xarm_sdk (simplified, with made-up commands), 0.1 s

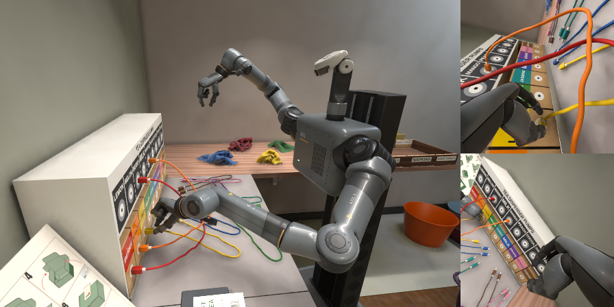R 464 -310 424, 10 -15 -98, 99 14 8, 12, tips 17 26 124, 25 66 125, 6 44 75, -13 40 67. L 703 60 83, 67 -7 -74, -14 97 -21, 9, tips 14 -28 123, 25 -62 124, 6 -45 65, -14 -43 57. Base. Camera 654 765 567, -25 -91 -33, -96 27 1
right.set_servo_cartesian([463.9, -310.2, 423.9, 175.3, 9.4, 97.1])
right.set_gripper_position(110)
right.move_thumb(17.1, 26.3, 123.5)
right.move_index(25.3, 66.5, 125.2)
right.move_middle(5.6, 43.9, 74.8)
right.move_ring(-13.1, 40.2, 66.9)
left.set_servo_cartesian([703.0, 60.1, 82.7, -163.8, 39.9, -161.5])
left.set_gripper_position(76)
left.move_thumb(14.4, -28.3, 122.9)
left.move_index(24.9, -62.2, 123.9)
left.move_middle(5.6, -44.6, 64.6)
left.move_ring(-13.5, -42.7, 57.3)
base.move(0.0, 0.0, 0.0)

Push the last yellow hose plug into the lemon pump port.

right.set_servo_cartesian([486.2, -267.2, 393.4, 176.0, 13.4, 101.2])
right.move_thumb(17.2, 26.4, 123.5)
right.move_index(25.8, 67.1, 124.5)
right.move_middle(5.6, 43.2, 74.8)
right.move_ring(-13.1, 40.2, 67.2)
left.set_servo_cartesian([686.7, 72.6, 90.1, -158.6, 31.9, -158.9])
left.set_gripper_position(114)
left.move_thumb(15.9, -25.1, 123.4)
left.move_index(24.7, -65.7, 125.0)
left.move_middle(5.6, -44.6, 70.6)
left.move_ring(-13.5, -40.7, 64.3)
base.move(0.1, 0.0, 0.0)
